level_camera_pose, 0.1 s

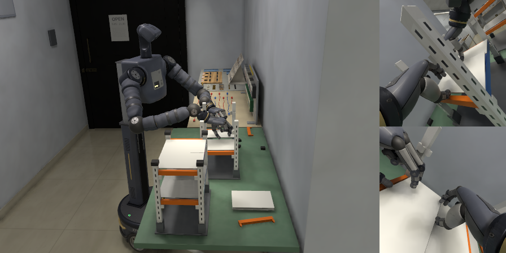R 158 721 1729, 31 95 -2, 95 -31 5, 40, tips 15 20 124, 24 74 125, 7 74 125, -10 40 66, -21 39 60. L 151 719 1856, 30 80 -52, -34 60 72, 38, tips 15 -21 124, 23 -74 125, 6 -74 125, -10 -40 66, -22 -39 60. Base. Camera 903, -1 36 93, 100 4 0
R540680682531595498595469505040t500500500i500500500m500500500r500500500l500500500 L538680714530580448466560572038t500500500i500500500m500500500r500500500l500500500 B500500500

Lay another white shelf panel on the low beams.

R540681682531595498595469505039t507502500 L538680714530580448466560572033t504495500i500501501
